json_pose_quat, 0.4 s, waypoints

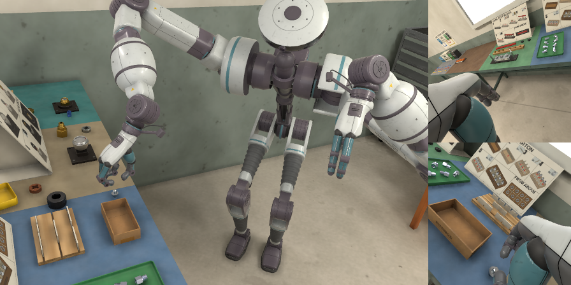R 737 -386 859, 0 0 -100, 88 -47 0, 14, tips 24 34 133, 26 82 135, 9 55 92. L 619 256 1081, 0 0 -100, -100 0 0, 119, tips 21 14 152, 30 -130 154, 6 -130 154. Base. Camera 1646 207 1675, -82 -25 -52, -34 94 8
{"right": {"position": [0.737, -0.386, 0.859], "rotation": [0.001, -0.859, -0.513, 0.000], "gripper": 0.014, "thumb": [0.024, 0.034, 0.133], "index": [0.026, 0.082, 0.135], "middle": [0.009, 0.055, 0.092]}, "left": {"position": [0.619, 0.256, 1.081], "rotation": [0.000, 0.707, -0.707, 0.000], "gripper": 0.119, "thumb": [0.021, 0.014, 0.152], "index": [0.030, -0.130, 0.154], "middle": [0.006, -0.130, 0.154]}, "base": [0.000, 0.000, 0.000]}

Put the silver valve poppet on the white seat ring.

{"right": {"position": [0.745, -0.397, 0.816], "rotation": [0.002, -0.860, -0.510, 0.002], "middle": [0.009, 0.054, 0.092]}}
